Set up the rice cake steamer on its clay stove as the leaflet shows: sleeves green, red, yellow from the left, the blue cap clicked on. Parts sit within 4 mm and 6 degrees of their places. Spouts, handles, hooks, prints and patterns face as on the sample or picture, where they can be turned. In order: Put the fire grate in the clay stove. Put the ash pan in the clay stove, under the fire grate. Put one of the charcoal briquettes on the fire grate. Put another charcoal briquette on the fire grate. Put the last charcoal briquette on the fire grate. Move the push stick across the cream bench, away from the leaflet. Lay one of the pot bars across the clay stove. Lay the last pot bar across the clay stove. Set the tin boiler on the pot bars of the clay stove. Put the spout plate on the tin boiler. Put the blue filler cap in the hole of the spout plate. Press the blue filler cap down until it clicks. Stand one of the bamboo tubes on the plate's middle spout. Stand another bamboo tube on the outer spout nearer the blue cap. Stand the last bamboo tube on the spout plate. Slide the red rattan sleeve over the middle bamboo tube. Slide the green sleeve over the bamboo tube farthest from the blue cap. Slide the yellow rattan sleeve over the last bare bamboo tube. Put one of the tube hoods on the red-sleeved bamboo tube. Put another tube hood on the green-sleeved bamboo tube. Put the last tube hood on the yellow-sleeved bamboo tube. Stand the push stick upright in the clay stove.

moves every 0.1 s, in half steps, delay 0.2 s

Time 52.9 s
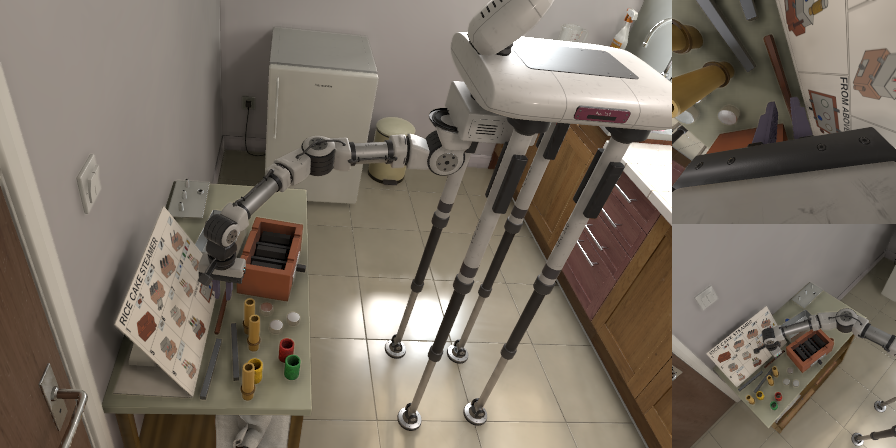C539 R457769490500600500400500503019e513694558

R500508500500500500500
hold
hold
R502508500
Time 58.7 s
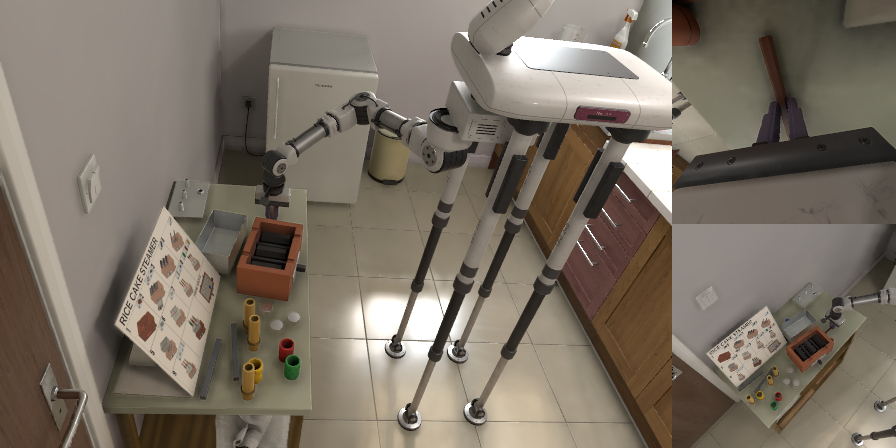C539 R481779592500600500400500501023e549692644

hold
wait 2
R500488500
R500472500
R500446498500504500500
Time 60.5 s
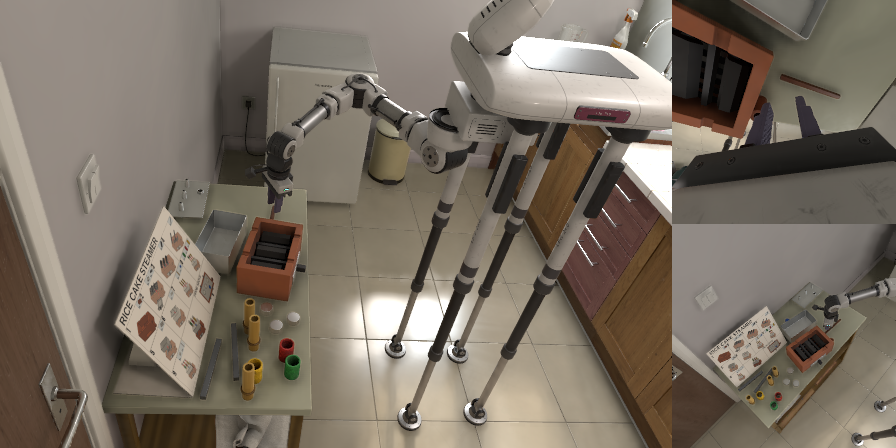C539 R484747569495599509458490590033e539674636

R513496429506568500500e452494441
R513508433504552500500
R512520443504536500500
R508528465502520500500
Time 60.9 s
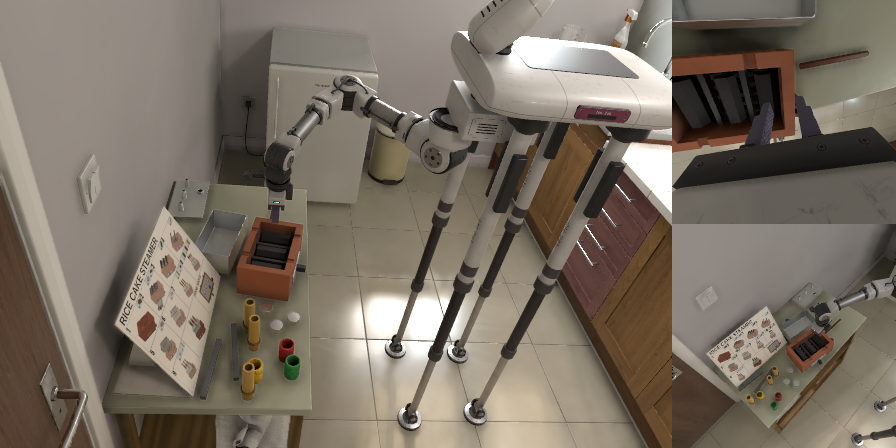C539 R487747553500599515505485599033e529673624

R503528486
R500518498
hold
hold
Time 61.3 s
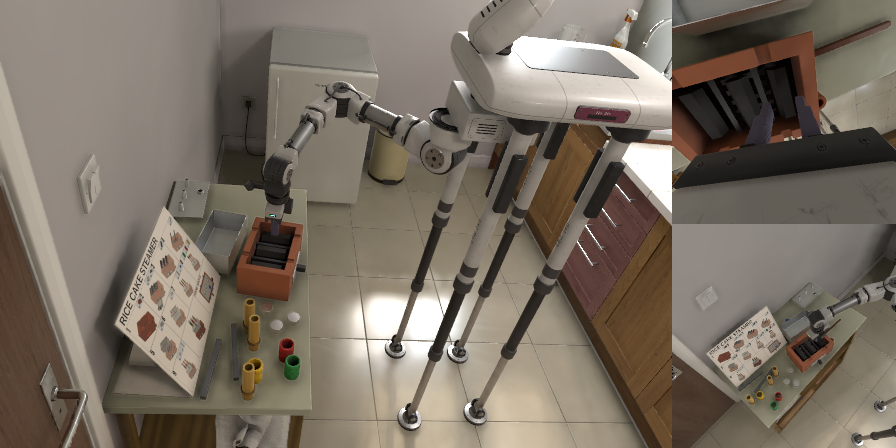C539 R488752550502599516511484598033e526676620

hold
R502528506
R501554510498500500500e502524506
R501550508496500500500
R500524502492500501500
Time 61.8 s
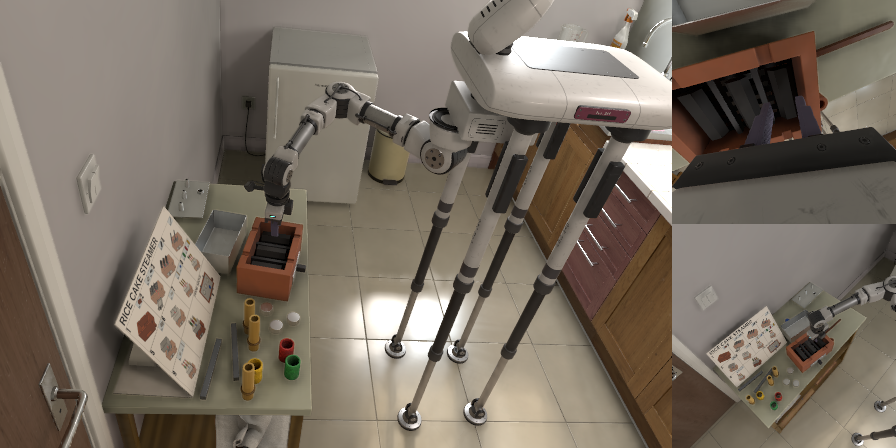C539 R488757551502599515510485598033e527679621

R500508496484500503500
R498504494480500503500
R498504496486500501500
hold
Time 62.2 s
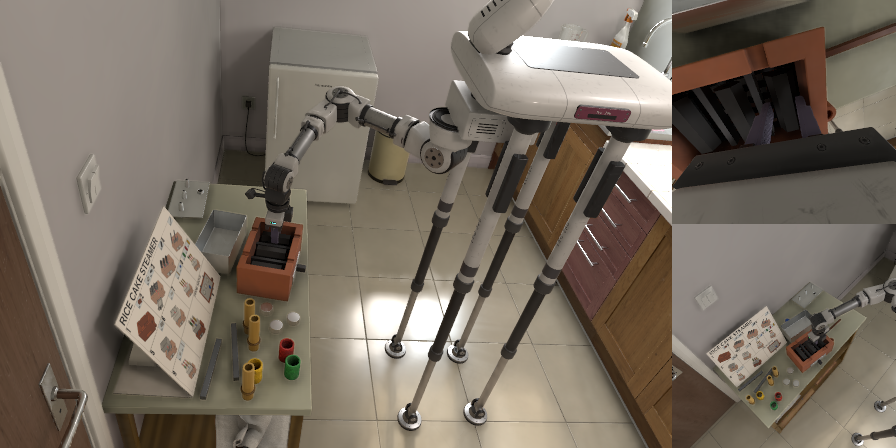C539 R488760550500600505511495599033e529682625

hold
hold
hold
R500490500
R500480500
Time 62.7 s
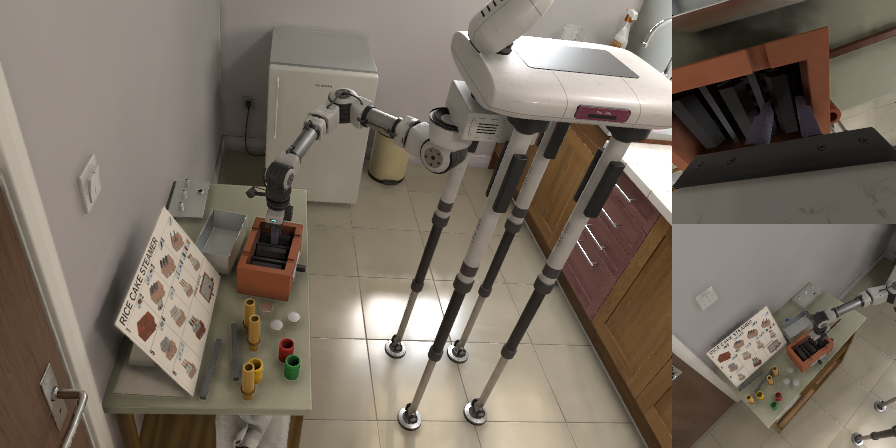C539 R488761550500600503510497599033e530683626

R501472492502500500500
R499474480
R497482460500500500500
R494492443498500500500e475496462
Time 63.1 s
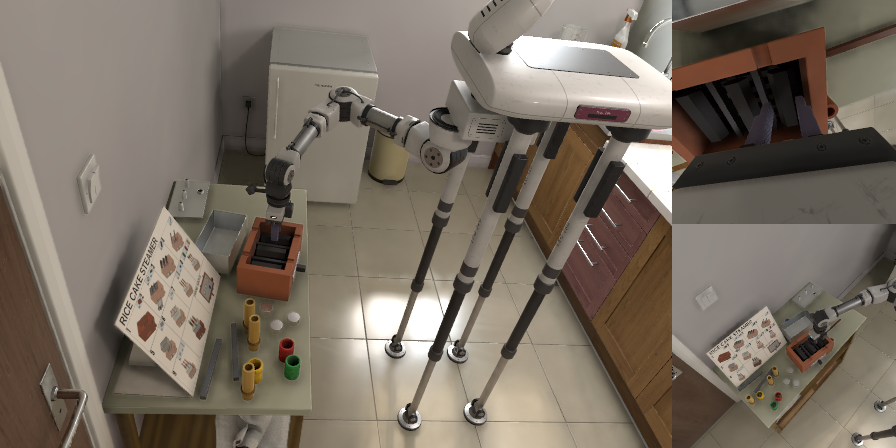C539 R488756548500600504511496599033e529681625

R492502439e471498454
R494510445
R496518466
R499526484
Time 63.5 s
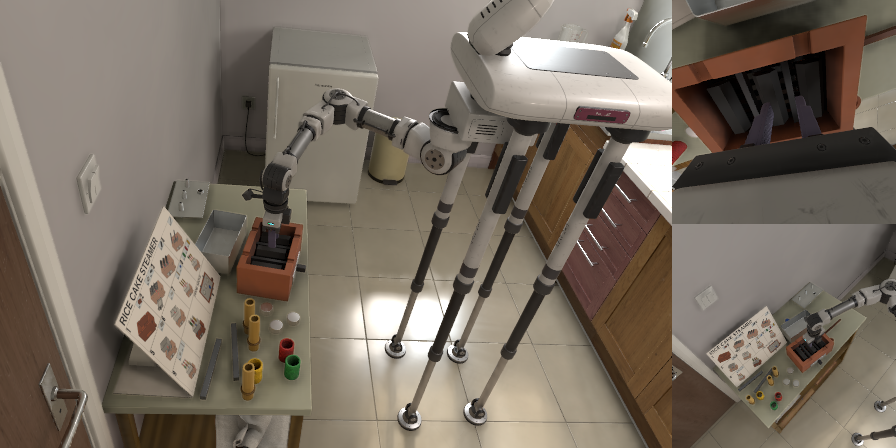C539 R486756536500600503511497599033e524681616

R498524494
R498516496
R500508494
R500504494
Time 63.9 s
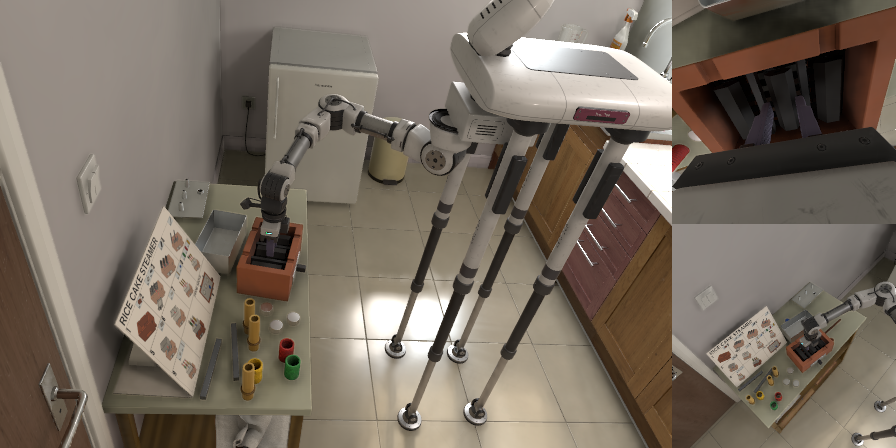C539 R486760535500600503511497599033e522684614

hold
hold
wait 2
R500488500
R500470500
